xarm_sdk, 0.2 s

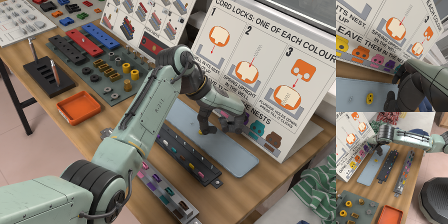R 767 -69 34, -14 -11 -98, 62 -78 0, 12, tips 22 35 128, 23 79 131, 8 53 89, -14 49 79. Base. Camera 162 -255 713, 62 36 -70, 49 -87 -1
arm.set_servo_cartesian([767.4, -68.5, 33.8, 179.9, 10.2, 38.5])
arm.set_gripper_position(88)
arm.move_thumb(22.1, 34.5, 128.4)
arm.move_index(23.1, 78.7, 131.0)
arm.move_middle(8.2, 52.5, 89.2)
arm.move_ring(-13.6, 48.7, 79.3)
base.move(0.0, 0.0, 0.0)

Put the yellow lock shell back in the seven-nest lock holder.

arm.set_servo_cartesian([768.2, -47.9, 30.8, 179.7, 19.4, 51.1])
arm.set_gripper_position(92)
arm.move_thumb(22.2, 34.4, 128.4)
arm.move_index(22.9, 78.6, 130.9)
arm.move_middle(8.2, 52.7, 88.7)
arm.move_ring(-13.6, 48.5, 78.6)
base.move(-0.1, 0.0, 0.0)
